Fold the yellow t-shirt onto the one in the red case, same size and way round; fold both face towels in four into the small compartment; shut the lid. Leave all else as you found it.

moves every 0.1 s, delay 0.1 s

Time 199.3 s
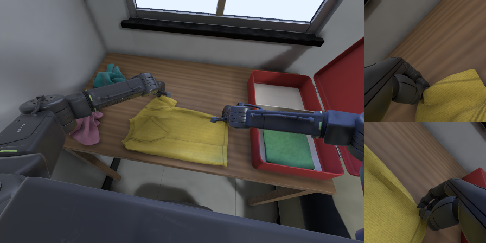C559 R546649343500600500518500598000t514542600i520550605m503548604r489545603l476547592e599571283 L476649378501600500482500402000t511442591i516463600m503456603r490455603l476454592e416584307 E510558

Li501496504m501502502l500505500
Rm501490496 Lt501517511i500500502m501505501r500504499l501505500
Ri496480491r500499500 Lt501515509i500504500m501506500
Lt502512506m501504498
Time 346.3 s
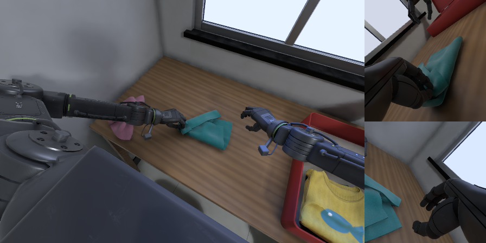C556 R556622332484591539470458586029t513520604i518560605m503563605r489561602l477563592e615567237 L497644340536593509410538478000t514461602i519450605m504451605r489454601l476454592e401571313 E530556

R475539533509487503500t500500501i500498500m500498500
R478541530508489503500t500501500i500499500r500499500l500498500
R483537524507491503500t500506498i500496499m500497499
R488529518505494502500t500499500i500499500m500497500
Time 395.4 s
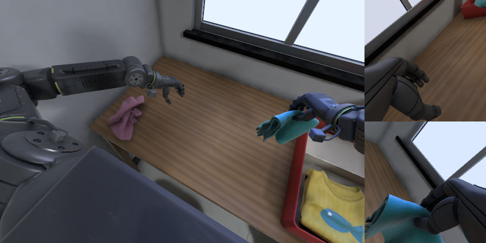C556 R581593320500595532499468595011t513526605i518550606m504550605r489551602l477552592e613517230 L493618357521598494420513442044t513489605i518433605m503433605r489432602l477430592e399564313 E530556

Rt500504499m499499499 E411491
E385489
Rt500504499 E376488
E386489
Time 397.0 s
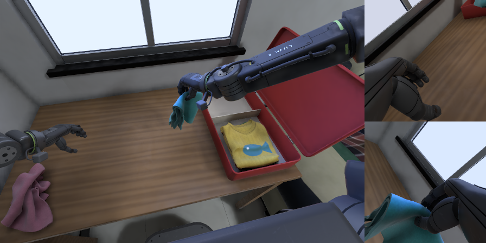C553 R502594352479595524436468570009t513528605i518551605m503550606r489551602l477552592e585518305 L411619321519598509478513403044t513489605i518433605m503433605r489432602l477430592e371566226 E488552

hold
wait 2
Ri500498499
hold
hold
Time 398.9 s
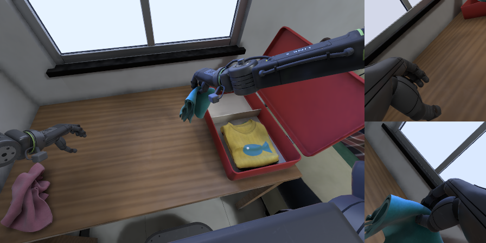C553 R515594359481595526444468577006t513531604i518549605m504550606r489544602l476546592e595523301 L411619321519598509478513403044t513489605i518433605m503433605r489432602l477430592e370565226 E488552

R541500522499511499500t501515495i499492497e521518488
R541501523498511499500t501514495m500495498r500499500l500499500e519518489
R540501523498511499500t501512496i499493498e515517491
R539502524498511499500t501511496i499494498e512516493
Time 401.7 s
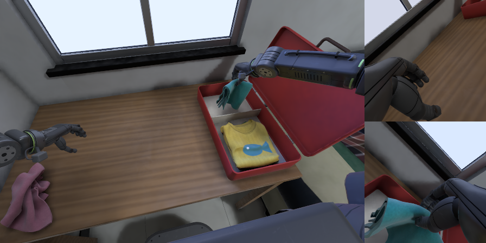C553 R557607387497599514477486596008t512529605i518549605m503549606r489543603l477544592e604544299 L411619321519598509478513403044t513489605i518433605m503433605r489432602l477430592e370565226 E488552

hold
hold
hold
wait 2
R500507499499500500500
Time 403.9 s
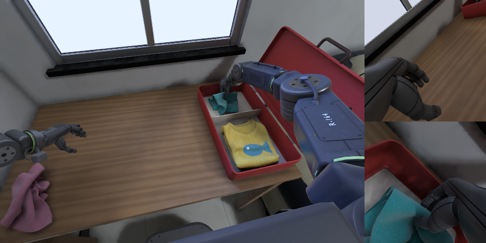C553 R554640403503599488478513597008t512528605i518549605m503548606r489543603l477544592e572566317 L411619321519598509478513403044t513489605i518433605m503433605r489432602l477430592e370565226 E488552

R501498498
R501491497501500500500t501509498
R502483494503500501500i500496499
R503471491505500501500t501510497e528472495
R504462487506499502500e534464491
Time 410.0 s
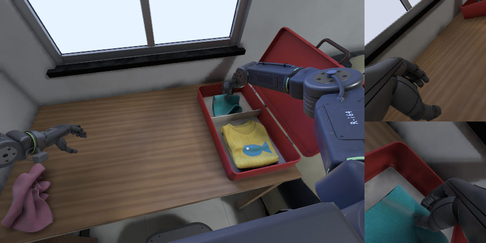C553 R555639398502599488477512597008t513528606i518549605m504549606r489543603l477544592e580562315 L411619321519598509478513403044t513489605i518433605m503433605r489432602l477430592e370566226 E488552

R498507510
hold
hold
hold
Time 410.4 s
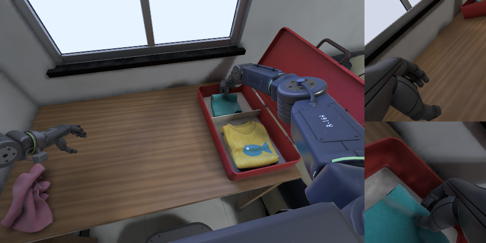C553 R554642403503599488477513596008t512528606i518549606m504549606r489543603l477544592e570568317 L411619321519598509478513403044t513489605i518433605m503433605r489432602l477430592e371566226 E488552

hold
hold
R501498498502500501500t500504499i500498500m500499500r500501500l499502500
R501497498503500501500t500501499i500501500m500501500r500506500l499507500
R501495498504500501500r500507500l499507500
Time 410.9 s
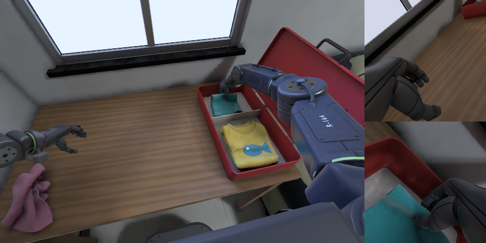C553 R554642403502599489477511597009t512528606i518549606m504549606r489543603l477545592e571568317 L411620321519598509478513403044t513489605i518433605m503433605r489432602l477430592e371566226 E488552

R501493498504500501500t500496499i500505499m500505499r500511500l500511500
R501491498504500501500t500500499i499501499m500501499r500504500l501504500
R500487499504500501500t500496499i499505499m500505499r500506500l501506500
R500481499505500501500t500498499i500502500m500502500r500502500l500502500e513485499
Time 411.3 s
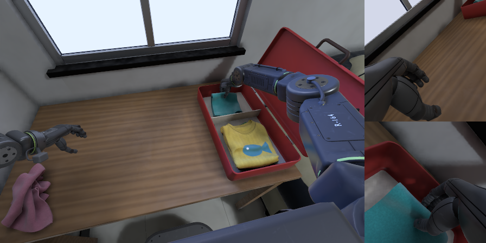C553 R554640403501600494477506597015t512525605i518553605m504553605r489552603l477554592e575566316 L411619321519598509478513403044t513489605i518433605m503433605r489432602l477430592e370566226 E488552

R500476497505500501500t500495499i500504500m500504500r500504500l500505500e516479497
R501471494506500502500t500497500m500503500r500503500e521473494
R502467484506499502500t500496500i500504500m500504500r500505500l500505500
R502464474506497502500m500503500
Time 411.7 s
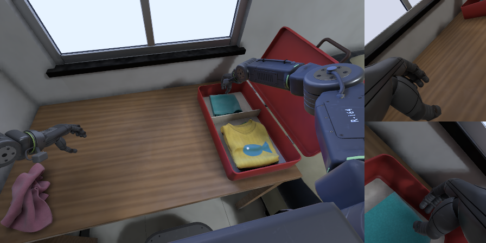C553 R554631402500600501477500597023t512521604i517557605m504557605r489557603l477559592e581558315 L411619321519598509478513403044t513489605i518433605m503433605r489432602l477430592e370565226 E488552

R502463466506497502500t500496500i500505500m500504500r500505500l500505500e543474476
R502463464505497502500e543483471
R501468469504497502500t500496500i500504500m500504500r500503499l500503500e534490475
R501475476503497502500e524494481
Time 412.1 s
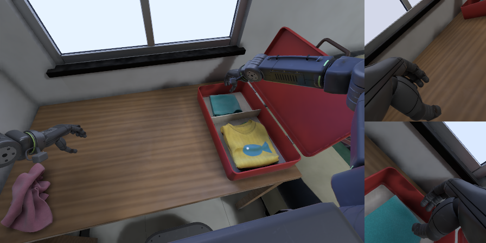C553 R554619392498600508474492596031t512517604i517562605m504561605r489562603l477564592e595548308 L411619321519598509478513403044t513489605i518433605m503433605r489432602l477430592e370565226 E488552

R500486485502498501500e513496489
hold
R500498497
hold
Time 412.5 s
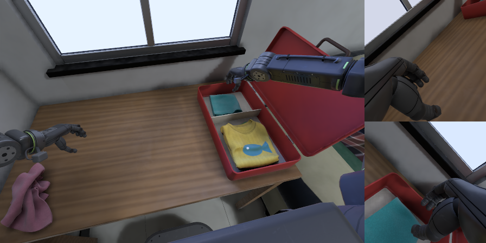C553 R554614388497599511472489595036t512515604i518563605m504564605r489563602l477565592e601546302 L411619321519598509478513403044t513489605i518433605m503433605r489432602l477430592e370565226 E488552

hold
E502500
E518502
E547505
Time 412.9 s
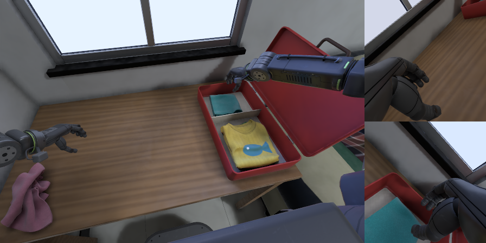C553 R555614387497599511472489596036t512515604i518564605m504564605r489563602l477565592e602546302 L411619321519598509478513403044t513489605i518433605m503433605r489432602l477430592e370565226 E488552

E583509
E612513
E626514
E622514
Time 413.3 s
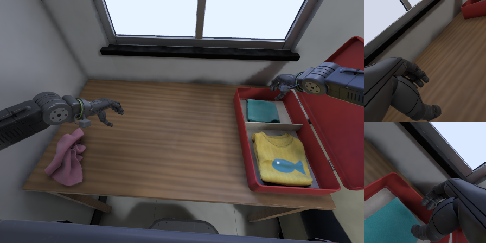C555 R603613361501599511505489599036t512515604i518564605m504564605r489563602l477565592e619546264 L445618345521598502448513416044t513489605i518433605m503433605r489432602l477430592e376565269 E507554

E601511
E566508
hold
hold
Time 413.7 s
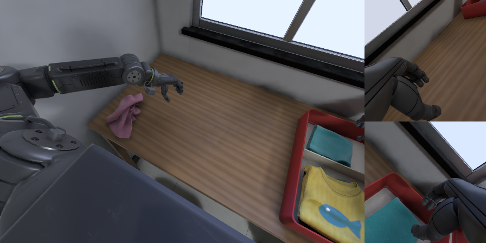C557 R645612310505599510544489589036t512515604i518564605m504564605r489563602l477565592e622545215 L494617358520598494419513443044t513489605i518433605m503433605r489432602l477430592e400564315 E531557

hold
hold
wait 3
L501499499 B500500501
L504499499 B500500503
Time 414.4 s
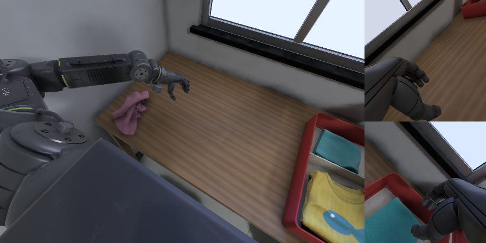C558 R647612306505599510546489588036t512515604i518564605m504564605r489563602l477565592e622545212 L498617358520598493417513445044t513489605i518433605m503433605r489432602l477430592e403564318 E532557

L507499499500501500500 B500500507
L510500499500502500500 B500500510
L512500498500503500500 B500500512
L515500498500504500500 B500500514
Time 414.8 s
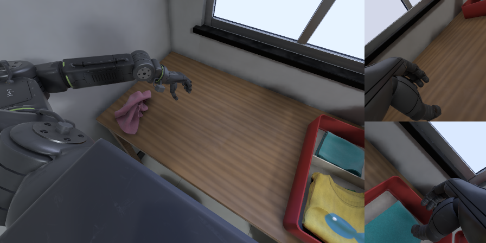C558 R647612306505599510546489588036t512515604i518564605m504564605r489563602l477565592e621545211 L500617358520598493416513447044t513489605i518433605m503433605r489432602l477430592e404566319 E532557

L518499498500504500500 B500500516
L521499498500504499500 B500500519
L522499497500505500500 B500500521
L524499496500505500500e519512511 B500500522
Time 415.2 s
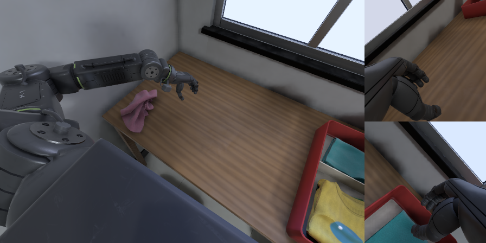C558 R647612306505599510546489588036t512515604i518564605m504564605r489563602l477565592e621545211 L507617357520598491414513451044t513489605i518433605m503433605r489432602l477430592e409570322 E532557

L525499495501506500500 B500500523
L526499495501505499500 B500500524
L527499495500506499500 B500500524
L527500494500506500500 B500500524
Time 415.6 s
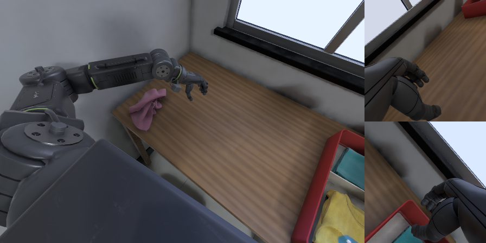C558 R647612306505599510546489588036t512515604i518564605m504564605r489563602l477565592e621545211 L516617356519598491411513457044t513489605i518433605m503433605r489432602l477430592e416574325 E532557

L527500494500506500500 B500500524
L526499493500505500500 B500500524
L524499493500505500500 B500500523
L523499493501505500500 B500500521
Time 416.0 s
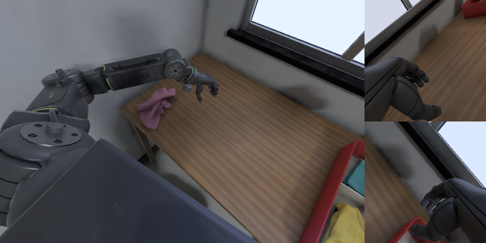C558 R647612306505599510546489588036t512515604i518564605m504564605r489563602l477565592e621545211 L525617354518598489408513463044t513489605i518433605m503433605r489432602l477430592e424579328 E532557

L521499494501505500500 B500500520
L519499494500504499500 B500500518
L517499494500504499500 B500500516
L515499494 B500500513
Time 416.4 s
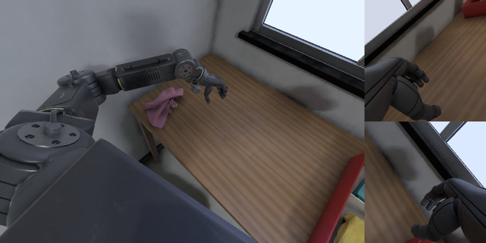C558 R647612306505599510546489588036t512515604i518564605m504564605r489563602l477565592e621545211 L532617352518598488406513468044t513489605i518433605m503433605r489432602l477430592e431581330 E532557

L512499495500503500500 B500500511
L509499496 B500500509
L505499497 B500500506
hold
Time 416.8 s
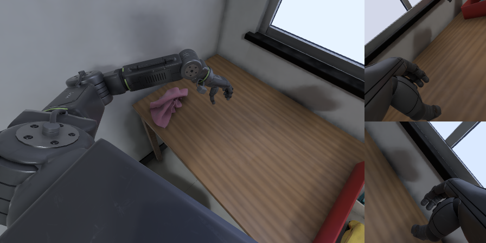C558 R647612306505599510546489588036t512515604i518564605m504564605r489563602l477565592e621545211 L537617350517598487405513471044t513489605i518433605m503433605r489432602l477430592e435582330 E532557

hold
L500500499
hold
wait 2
R488499499501498500500
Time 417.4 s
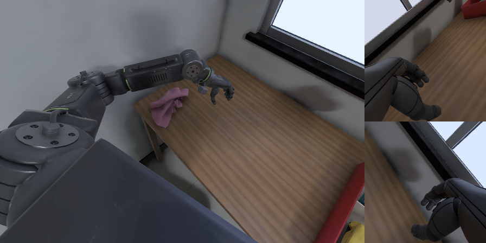C558 R647612306505599510546489588036t512515604i518564605m504564605r489563602l477565592e621545212 L537617350517598487405513471044t513489605i518433605m503433605r489432602l477430592e435583330 E532557

R474498498503496499500i500501500
R456498496505493498500t501505500i500498500m500499500
R443497495506491498500t500501500i500499500
R435497495507489498500t501504500i500498500
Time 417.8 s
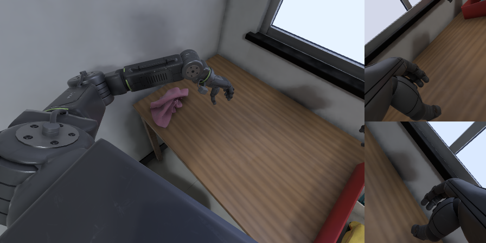C558 R640612306506599513543486589035t512516604i518564605m504563605r489563602l477565592e621545209 L537617350517598487405513471044t513489605i518433605m503433605r489432602l477430592e435583330 E532557

R433497495508488499500t500499500
R432498496508488499500
R432498496508488499500i500501500r500499500l500499500e500508497
R432498496507488498500i500500501m500499500
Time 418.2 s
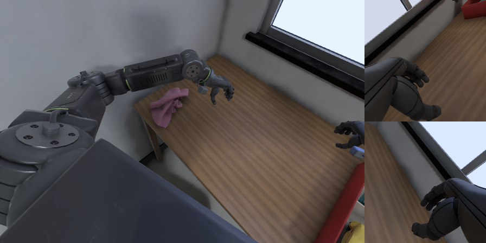C558 R618611305506597522530477593032t513518604i518562605m504563605r489563602l477565592e621549203 L537617350517598487405513471044t513489605i518433605m503433605r489432602l477430592e435583330 E532557

R432499495507488498500i500501500m500501500
R432500497507488499500t500504500i500498500m500499500
R433502498507488500500t500500501i500499500
R433504501507487500500t500504500i500497500
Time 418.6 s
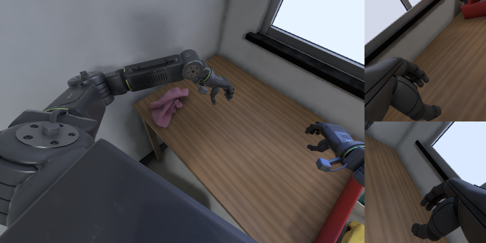C558 R595611304505595531516469593032t513517604i518562605m504563605r489562602l477564592e621553205 L537617350517598487405513471044t513489605i518433605m503433605r489432602l477430592e435583330 E532557

R434507503506487500500t500498500i500501500e497519530
R435511506506486500500i500501500e494520537
R436513508505486500500i500501500
R436515510505486501500
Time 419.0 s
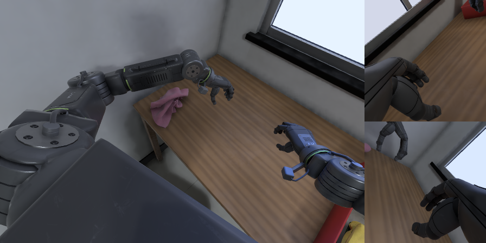C558 R572613306501592539502461592031t512518604i518561605m504561605r489562602l477564592e621560214 L537617350517598487405513471044t513489605i518433605m503433605r489432602l477430592e435583330 E532557

R437517511504486501500
R437518512504485501500e481528542
R438518512504485501500e478526542
R438518513505485501500e475525541
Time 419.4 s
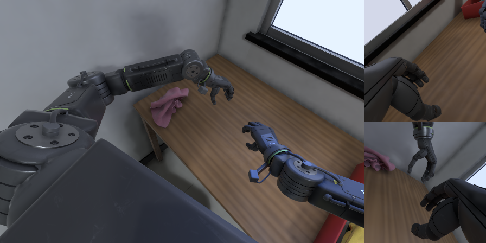C558 R550619311493590543487457589032t512517604i518562605m504561605r489562602l477564592e616569229 L537617350517598487405513471044t513489605i518433605m503433605r489432602l477430592e435583330 E532557

R439518514505486501500e472525539
R439519516504486501500
R441520517504487502500
R442521520504487502500e462526532
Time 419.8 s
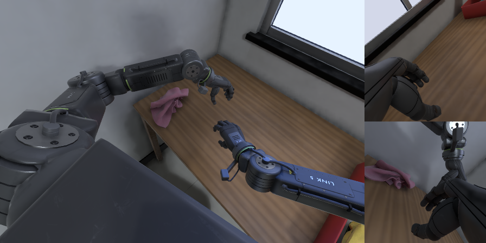C558 R528625316485588545472452583032t512517604i518562605m504561605r489562602l477564592e606578243 L537617350517598487405513471044t513489605i518433605m503433605r489432602l477430592e435583330 E532557

R444522523504488502500e460524531
R445523526504489502500e456522530
R446524527504490502500e454523525
R447524528504490502500e451523521
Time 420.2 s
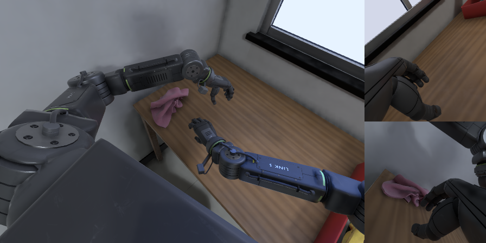C558 R508633324476585546461448576032t512517604i518562605m504561605r489562602l477564592e593587254 L537617350517598487405513471044t513489605i518433605m503433605r489432602l477430592e436583330 E532557

R450523528504491502500e449522518
R458520525503492502500e454519513
R468515519502494501500
R482509511
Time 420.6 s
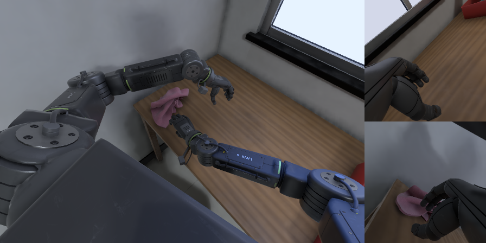C558 R490641334469583547454444569032t512517604i518562605m504561605r489562602l477564592e576594261 L538617350518598487405513471044t513489605i518433605m503433605r489432602l477430592e436583330 E532557

R493504504501499500500
hold
hold
hold
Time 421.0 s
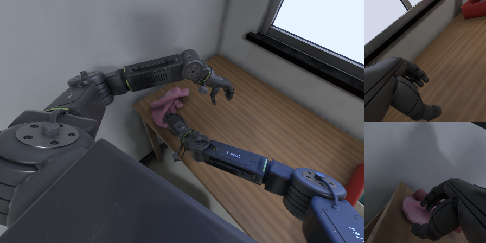C558 R485643337467582547453443567032t512517604i518562605m504561605r489562602l477564592e570597262 L538617350518598487405513471044t513489605i518433605m503433605r489432602l477430592e436583330 E532557

hold
hold
R501499499
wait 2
R499500500500503500500
R496502501500506500500e490511495
R493505502501511500500e481520489
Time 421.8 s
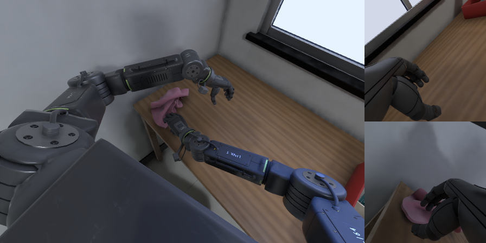C558 R486643337468582547453443568032t512517604i518562605m504561605r489562602l477564592e570597262 L538617350518598487405513471044t513489605i518433605m503433605r489432602l477430592e436583330 E532557

R491506503501515500500e474526485
R490506504501515500500e471523486
R491505505500512500500e473518489
R493503506500508500500e478511493
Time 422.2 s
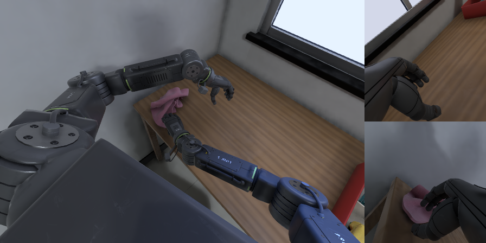C558 R483645339475582551464443573032t512517604i518562605m504561605r489562602l477564592e563604258 L538617350518598487405513471044t513489605i518433605m503433605r489432602l477430592e436583330 E532557

R496501507e484507496
R497500507e488504498
R497500507e490503499
R497499506e491501500
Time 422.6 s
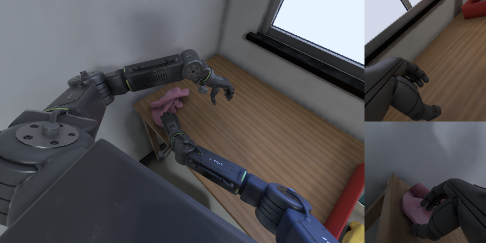C558 R481646342478582553469443576032t512517604i518562605m504561605r489562602l477564592e557607256 L538617350518598487405513471044t513489605i518433605m503433605r489432602l477430592e436583330 E532557

R498499504e494500501
R499499502
hold
hold
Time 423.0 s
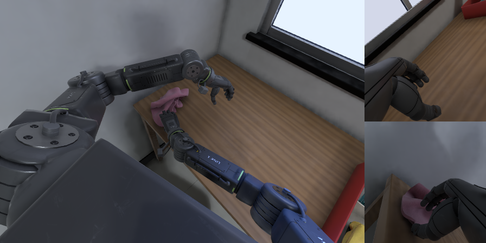C558 R480647344478582553469443576032t512517604i518562605m504561605r489562602l477564592e554607256 L538617350518598487405513471044t513489605i518433605m503433605r489432602l477430592e436583330 E532557

hold
R500499500
R499498502
R498497503
R498496503
R499495502
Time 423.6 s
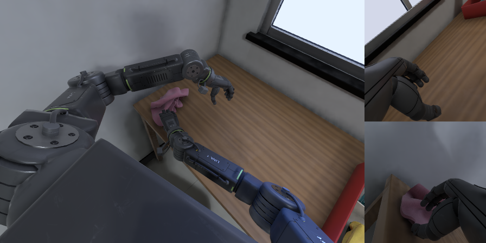C558 R480646345478582553469443576032t512517604i518562605m504561605r489562602l477564592e554607257 L538617350518598487405513471044t513489605i518433605m503433605r489432602l477430592e436583330 E532557

R500495502
R500496501
hold
hold
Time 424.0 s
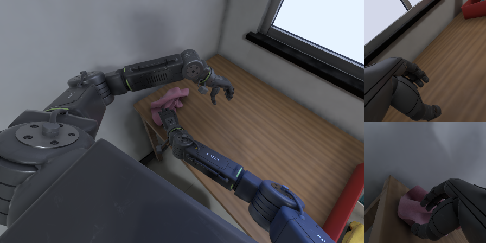C558 R480645346478582553469443576032t512517604i518562605m504561605r489562602l477564592e553606258 L538617350518598487405513471044t513489605i518433605m503433605r489432602l477430592e436583330 E532557

hold
R499497500
R499496501r500498500l500499500
R498496503501500501500t500501500r500499500
R498497503t500500501r500499500
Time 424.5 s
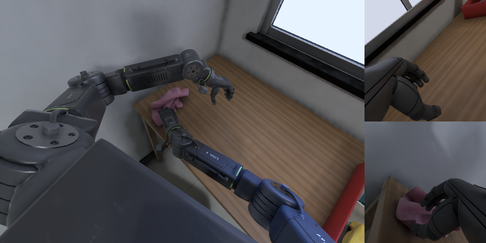C558 R479644347478582553469443576032t512517604i518562605m504561605r489561602l477563592e553606258 L538617350518598487405513471044t513489605i518433605m503433605r489432602l477430592e436583330 E532557

R498500503t500505500i500497500m500499500r500495500l500495500
R499502503500500500500t500501500i500499500r500500501l500499500
R499504503t500506499i500497500m500498500r500495500l500495500
R499504502t500499500i500501500m500499500r500502500l500502500
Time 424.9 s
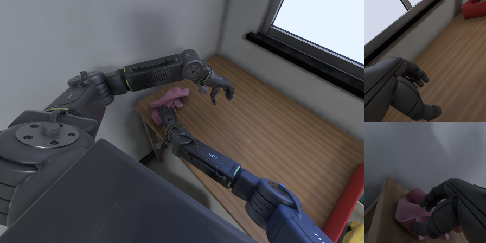C558 R479644348478582553469442576028t513519604i517560605m504561605r489559602l476561592e551606259 L538617350518598487405513471044t513489605i518433605m503433605r489432602l477430592e436583330 E532557

R500503501
Ri500501500
hold
Rt500498500
hold
R500499499499500500500
R500499498496500498500
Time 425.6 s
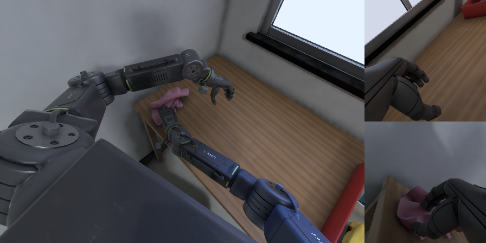C558 R478646349478582553469442576028t513519604i518560605m504560605r489560602l476562592e550606259 L538617350518598487405513471044t513489605i518433605m503433605r489432602l477430592e436583330 E532557

R500499496491500496500
R500500495488500494500t500498500e503486514
R501502495486500494500t500499500r500499500l500498500e500488511
R501503496486500494500t500501500l500500499e496491509
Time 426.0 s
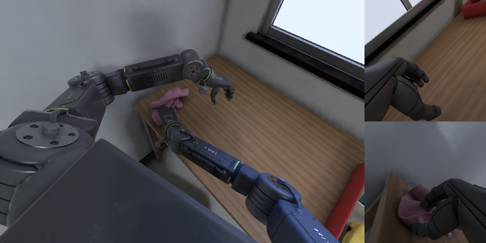C558 R479646348481586546467450580029t513518604i518560605m504560605r489561602l476562592e551603262 L538617350518598487405513471044t513489605i518433605m503433605r489432602l477430592e436583330 E532557

R501503498487500494500t500502500i500497500m500498500r500498500l500498500e494491508
R500501498t500505500m500499500r500495500l500495500
R500500497t501513497i500493498m500496499r500495500
Rt502522493i500489497m500494498r500495500l501495500
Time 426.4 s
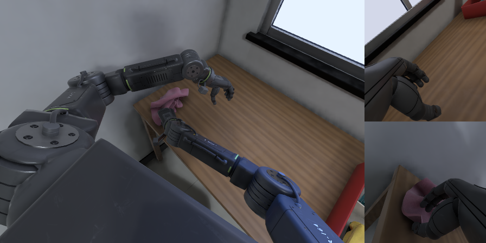C558 R479647347487594533465465587026t513520604i517558605m504559605r489558602l476560592e550600264 L538617350518598487405513471044t513489605i518433605m503433605r489432602l477430592e436583330 E532557

R502500497499500500500t502521493i500489497m500493498r500496500l501497500
R501500498i500492498m500495499l500497500
Rt501507498i500494499m500496500r500497500l500497500
Rt500504499i500495499r500497500l500496500
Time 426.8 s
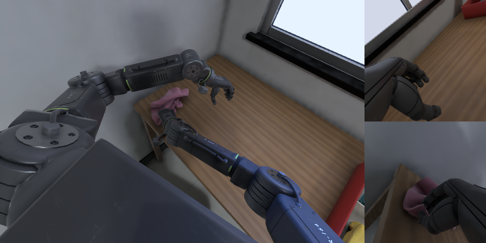C558 R479648346487594531465466587002t514537600i518550603m504552603r489552602l477554592e550600264 L538617350518598487405513471044t513489605i518433605m503433605r489432602l477430592e436583330 E532557

Rt500505499i499494499m500497500r500496500
Rt500507498i499493498m500496499l500497500
R501500498t501508497i499492498m500496499r500497500l500497500
Rt501511495i500490497m500495499
